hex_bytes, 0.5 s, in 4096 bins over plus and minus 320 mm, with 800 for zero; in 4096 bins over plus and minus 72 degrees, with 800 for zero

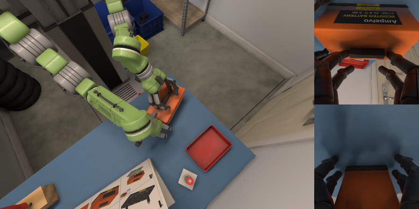R -52 653 153, 13 97 22, -87 0 50, 112, tips 18 -64 146, 18 64 146, -18 64 146, -18 -64 146. L 9 553 236, 49 82 -29, 50 1 87, 72, tips 18 46 147, 18 -41 147, -18 -34 147, -18 35 147. Base. Camera 675, -6 93 36, 100 7 0

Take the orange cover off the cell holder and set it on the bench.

7FC7FF8028008008001CE8008008008008008008008008008008008008008008008008008009CC80073C7E08009057BA8008E67A780071B7A7800800800
